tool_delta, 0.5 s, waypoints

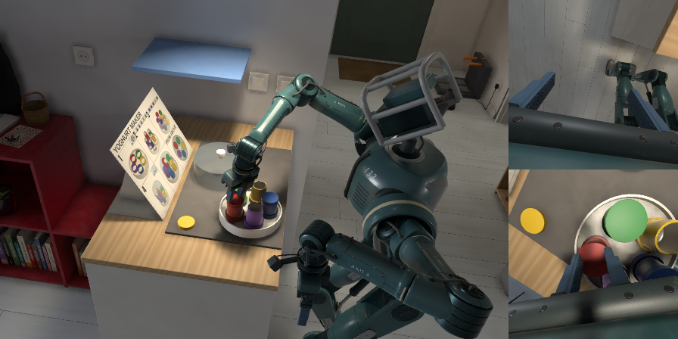R 7 939 1095, -15 98 15, 74 1 68, 34. L 183 887 669, 0 100 0, 13 0 99, 110. Base. Camera 1065, 4 60 80, 100 -7 0

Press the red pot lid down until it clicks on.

R507492491501502496500 L502500501500500500500 B500500500
